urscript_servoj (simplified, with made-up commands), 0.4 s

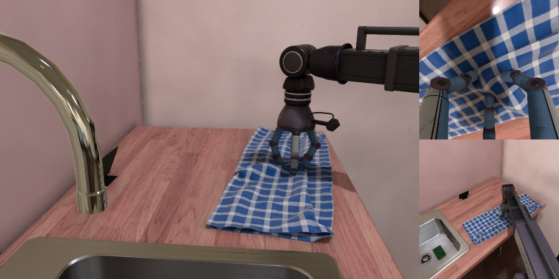R joints 80 74 74 0 -90 -59, 148 -581 19, 0 0 -100, 93 -37 0, 47, tips 0 -32 147, 27 16 147, -27 16 147. Torso joints 695. Camera 896 -37 369, -63 -71 -30, -75 66 -1
servoj([1.4045, 0.074, 0.074, 0.0032, -1.5668, -1.0212])
rq_move(170)
set_thumb([0.000, -0.032, 0.147])
set_index([0.027, 0.016, 0.147])
set_middle([-0.027, 0.016, 0.147])
set_torso([0.695])

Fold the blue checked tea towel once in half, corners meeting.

rq_move(190)
set_thumb([0.000, -0.025, 0.147])
set_index([0.023, 0.013, 0.147])
set_middle([-0.023, 0.013, 0.147])
